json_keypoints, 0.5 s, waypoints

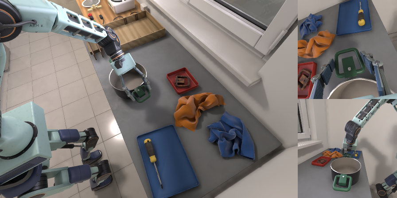R 556 -32 113, 13 -64 -76, -99 -4 -14, 79. Base. Camera 436 -413 680, 20 49 -85, 87 -49 -7
{"arm": {"points": [540.4, 45.1, 203.6, 605.5, -29.9, 119.8, 507.1, -33.8, 105.9]}, "base": [0.0, 0.0, 0.000]}

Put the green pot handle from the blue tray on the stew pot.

{"arm": {"points": [554.4, 45.9, 203.0, 606.6, -29.7, 113.5, 516.0, -33.2, 109.6]}, "base": [-0.1, 0.1, 0.000]}
